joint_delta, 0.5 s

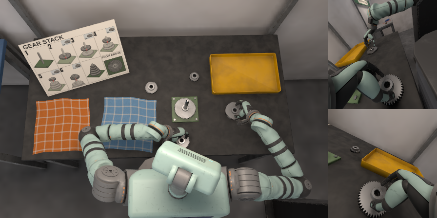R joints -6 60 0 128 64 -67 69, 404 -322 42, 6 34 -94, 99 -17 0, 29, tips 12 11 104, 13 68 105, 5 36 62. L joints 48 34 -65 130 66 -75 62, 266 -47 43, -29 -17 -94, -50 86 0, 29, tips 13 -11 104, 13 -68 105, 5 -37 62. Torso joints 226. Base. Camera 43 64 1399, 27 -3 -96, -3 -100 2

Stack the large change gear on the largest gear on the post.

R512494487489492499497501t500500500i500500500m500500500 L500492496479504513481500t500500500i500500500m500500499 B500500500
